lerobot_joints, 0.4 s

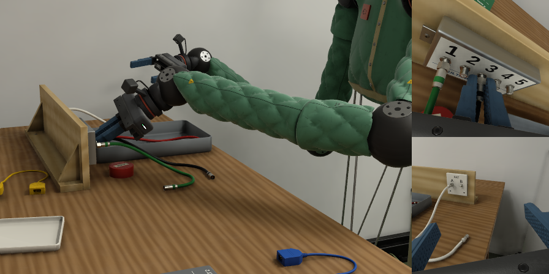R joints 1 16 14 124 57 -49 136, 725 -347 136, 91 41 -7, 41 -87 27, 110. L joints 53 47 -62 106 21 -58 -96, 904 221 81, 83 -10 -55, 15 -91 38, 11. Torso joints 642. Camera 977 1632 452, -21 -94 -25, -98 22 0
{"right_j1.pos": 1.1, "right_j2.pos": 15.8, "right_j3.pos": 14.3, "right_j4.pos": 124.4, "right_j5.pos": 56.7, "right_j6.pos": -48.8, "right_j7.pos": 135.7, "right_grip.pos": 100, "left_j1.pos": 53.0, "left_j2.pos": 46.8, "left_j3.pos": -62.5, "left_j4.pos": 106.4, "left_j5.pos": 21.4, "left_j6.pos": -58.2, "left_j7.pos": -96.1, "left_grip.pos": 10, "t1.pos": 641.8}

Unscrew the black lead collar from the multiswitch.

{"right_j1.pos": 1.0, "right_j2.pos": 15.8, "right_j3.pos": 14.4, "right_j4.pos": 124.5, "right_j5.pos": 56.8, "right_j6.pos": -48.8, "right_j7.pos": 135.7, "right_grip.pos": 100, "left_j1.pos": 43.2, "left_j2.pos": 48.1, "left_j3.pos": -53.0, "left_j4.pos": 106.7, "left_j5.pos": 20.4, "left_j6.pos": -40.4, "left_j7.pos": -79.8, "left_grip.pos": 0, "t1.pos": 642.0}
